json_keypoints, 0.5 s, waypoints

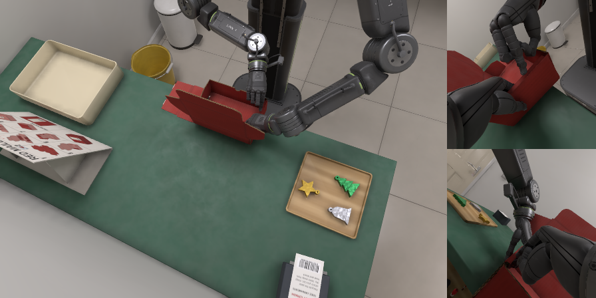R 349 109 80, 54 20 -82, 77 28 57, 0, tips 18 37 68, 14 45 106, 5 37 62, -9 34 56, -19 33 50. L 408 130 33, 0 0 -100, 13 99 0, 3, tips 13 -45 103, 18 -61 105, 4 -60 103, -11 -59 101, -23 -60 92. Base. Camera 778 244 869, -29 -22 -93, -40 91 -9
{"right": {"points": [284.8, 85.2, 177.8, 341.7, 106.1, 73.8, 357.1, 111.7, 85.2], "thumb": [17.5, 37.2, 67.6], "index": [13.6, 45.4, 106.1], "middle": [5.1, 36.7, 62.5], "ring": [-8.6, 34.0, 55.6], "little": [-18.6, 32.6, 50.2]}, "left": {"points": [407.6, 129.6, 153.4, 409.7, 141.2, 33.4, 406.5, 118.2, 33.3], "thumb": [12.6, -44.9, 103.0], "index": [18.1, -61.2, 105.1], "middle": [3.9, -60.2, 103.3], "ring": [-10.6, -58.7, 100.8], "little": [-22.6, -59.7, 91.8]}, "base": [0.0, 0.0, 0.000]}

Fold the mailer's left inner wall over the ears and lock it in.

{"right": {"points": [289.8, 85.9, 166.5, 344.9, 105.3, 61.1, 360.5, 110.9, 72.3], "thumb": [17.6, 37.3, 67.1], "index": [16.7, 28.9, 99.4], "middle": [4.8, 36.4, 62.3], "ring": [-8.6, 34.0, 55.5], "little": [-18.5, 32.7, 50.7]}, "left": {"points": [408.8, 129.8, 153.8, 410.4, 139.6, 33.8, 407.6, 119.8, 33.8], "thumb": [19.0, -81.0, 76.0], "index": [17.0, -36.4, 96.2], "middle": [4.3, -50.1, 99.4], "ring": [-10.4, -53.9, 99.3], "little": [-23.6, -58.1, 91.8]}, "base": [-0.1, -0.1, 0.000]}
